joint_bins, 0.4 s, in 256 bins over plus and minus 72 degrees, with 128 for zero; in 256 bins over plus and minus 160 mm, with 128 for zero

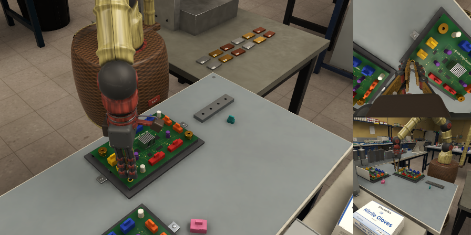R joints 37 21 32 84 0 44 102, 509 -363 946, 0 0 -100, -65 76 0, 11. Torso joints 253. Base. Camera 994 -690 1610, -53 55 -65, 71 70 1

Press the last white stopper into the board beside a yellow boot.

128 128 129 128 128 126 128 0 128 128 128 128
